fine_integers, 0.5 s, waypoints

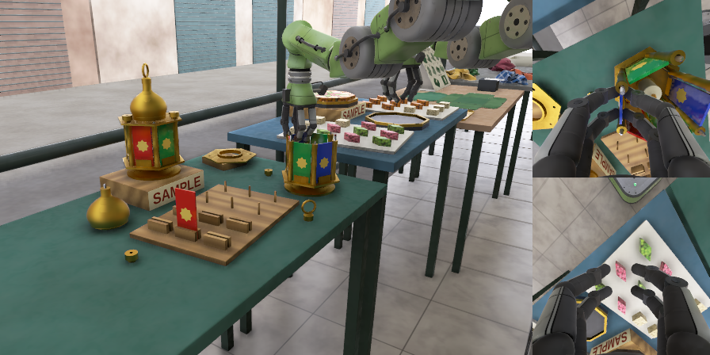R 392 -461 202, 0 0 -100, 61 79 0, 28, tips 19 -22 146, 18 22 146, -18 22 146, -18 -22 146. L 544 -114 123, 0 0 -100, -92 40 0, 0, tips 19 8 146, 18 -8 146, -18 -8 146, -18 8 147. Base. Camera -38 878 422, 54 -77 -34, -82 -57 0
39154,-46101,20233,-10108,-29717,39,2841,1879,-2215,14636,1842,2225,14646,-1842,2215,14640,-1842,-2209,14640,54388,-11379,12292,17225,-26248,46,0,1875,757,14627,1842,-827,14634,-1842,-800,14649,-1842,786,14655,0,0,0

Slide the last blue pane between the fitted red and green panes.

39154,-46110,20225,-10108,-29716,44,2866,1805,-2265,14627,1842,2257,14648,-1842,2286,14643,-1842,-2188,14638,54376,-11408,12900,17223,-26249,38,2076,1875,1911,14642,1842,-1959,14648,-1842,-1982,14674,-1842,2054,14676,2,10,-3
